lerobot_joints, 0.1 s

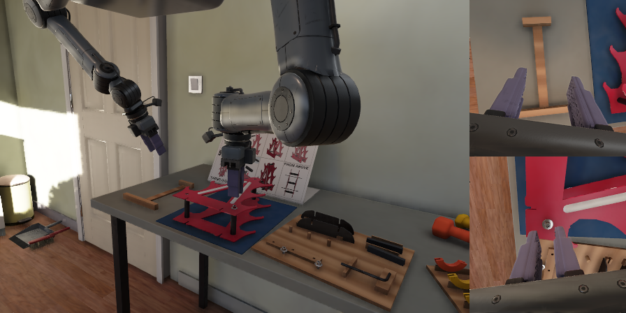R joints -14 21 -54 115 39 -90 94, 209 -86 131, 1 -1 -100, 97 23 0, 20. L joints 42 76 -111 126 7 -43 -104, 285 287 174, 45 -12 -89, -26 -97 0, 53. Torso joints 652. Base. Camera -415 -477 400, 82 52 -24, 54 -84 4
{"right_j1.pos": -14.2, "right_j2.pos": 21.3, "right_j3.pos": -54.0, "right_j4.pos": 115.1, "right_j5.pos": 39.3, "right_j6.pos": -89.9, "right_j7.pos": 94.2, "right_grip.pos": 22, "left_j1.pos": 42.1, "left_j2.pos": 75.8, "left_j3.pos": -110.7, "left_j4.pos": 126.4, "left_j5.pos": 7.5, "left_j6.pos": -42.8, "left_j7.pos": -104.1, "left_grip.pos": 57, "t1.pos": 652.1, "forward.pos": 0.0, "left.pos": 0.0, "turn_left.pos": 0.0}

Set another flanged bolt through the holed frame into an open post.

{"right_j1.pos": -17.3, "right_j2.pos": 20.8, "right_j3.pos": -49.0, "right_j4.pos": 116.5, "right_j5.pos": 30.0, "right_j6.pos": -89.7, "right_j7.pos": 77.3, "right_grip.pos": 22, "left_j1.pos": 42.1, "left_j2.pos": 75.8, "left_j3.pos": -110.7, "left_j4.pos": 126.4, "left_j5.pos": 7.5, "left_j6.pos": -42.9, "left_j7.pos": -104.1, "left_grip.pos": 57, "t1.pos": 652.1, "forward.pos": 0.0, "left.pos": 0.0, "turn_left.pos": 0.0}
